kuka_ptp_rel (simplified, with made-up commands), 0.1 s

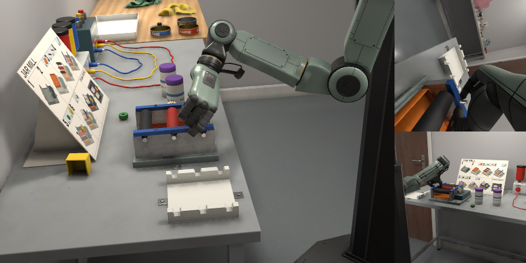R joints 60 8 106 47 -95 -112, 456 -337 87, 45 -36 -82, 61 79 0, 11, tips 23 34 129, 24 74 130, 8 54 77, -13 51 68. Torso joints 667. Base. Camera 1210 492 646, -62 -65 -45, -70 71 -5

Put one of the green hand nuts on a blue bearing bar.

GRIP(14.4)
SET_thumb({thumb_x -0.7, thumb_y 2.5, thumb_z 0.2})
SET_middle({middle_x 0.0, middle_y -0.4, middle_z 1.9})
SET_ring({ring_x 0.0, ring_y -0.6, ring_z 1.7})
